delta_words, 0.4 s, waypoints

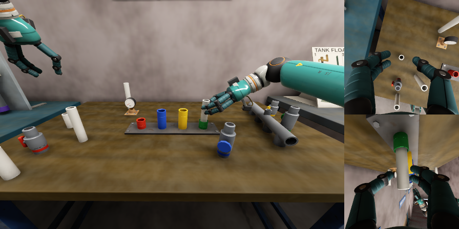R 134 163 419, -80 58 18, -24 -1 -97, 35, tips 0 -26 145, 12 26 146, -12 26 146. L -438 33 432, -9 91 41, 98 1 20, 47, tips 0 33 146, 12 -31 147, -12 -31 147. Base. Head 0 25. Camera 263, 0 42 91, 100 0 0

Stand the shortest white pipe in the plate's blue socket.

R right 2 up 39 near 3 tipaway 2 ccw 1 tipright 2 open 9t500495500i500504500m500505500 L right 1 down 50 tipaway 0 close 1t500500500i500500500m500500500
